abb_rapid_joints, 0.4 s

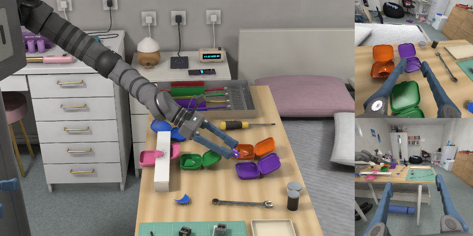R joints -31 25 34 120 119 -49 116, 439 -402 947, 90 42 -7, 43 -89 17, 124. L joints 52 15 -58 60 9 -49 -106, 841 137 860, 90 1 -44, 0 -100 -1, 43. Camera 1229 -1167 1695, -35 81 -47, 92 38 -3
T_ROB_R: MoveAbsJ [-30.6,24.8,34.2,120.0,119.4,-48.6,115.6], vmax, fine, tool0;
T_ROB_R: g_MoveTo 124.0;
T_ROB_L: MoveAbsJ [52.2,14.9,-58.1,60.0,9.4,-48.6,-105.9], vmax, fine, tool0;
T_ROB_L: g_MoveTo 43.3;

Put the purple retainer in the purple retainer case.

T_ROB_R: MoveAbsJ [-30.5,24.8,34.2,119.9,119.6,-48.7,115.5], vmax, fine, tool0;
T_ROB_L: MoveAbsJ [58.4,9.7,-62.4,41.5,15.3,-34.8,-114.7], vmax, fine, tool0;
T_ROB_L: g_MoveTo 40.2;
